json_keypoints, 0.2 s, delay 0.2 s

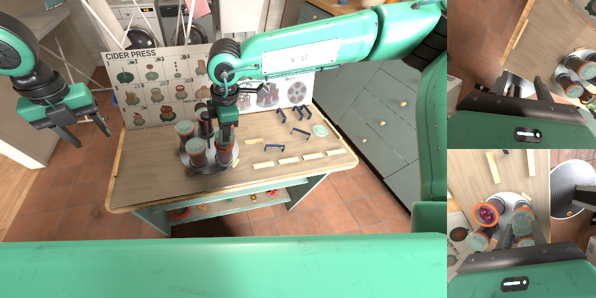R 473 -11 167, 0 0 -100, -98 -18 0, 41. L 407 322 229, 0 0 -100, 50 -86 0, 57. Camera 129 0 540, 60 -1 -80, -2 -100 0
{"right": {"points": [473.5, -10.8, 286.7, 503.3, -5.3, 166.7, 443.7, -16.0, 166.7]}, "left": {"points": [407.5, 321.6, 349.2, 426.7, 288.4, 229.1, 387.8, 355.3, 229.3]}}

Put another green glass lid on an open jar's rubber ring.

{"right": {"points": [469.9, -9.7, 269.4, 487.2, -6.5, 149.4, 452.5, -12.7, 149.4]}, "left": {"points": [407.2, 321.6, 349.2, 426.7, 288.4, 229.1, 387.7, 355.4, 229.3]}}
